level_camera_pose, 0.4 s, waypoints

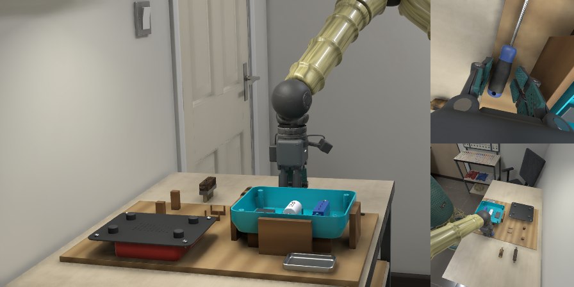R 155 452 1495, 0 100 0, -31 0 -95, 48. Base. Camera 1339, -1 20 98, 100 4 0
R539613624500600500469500405048 B500500500

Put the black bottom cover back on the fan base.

R538594623500600500467500406048
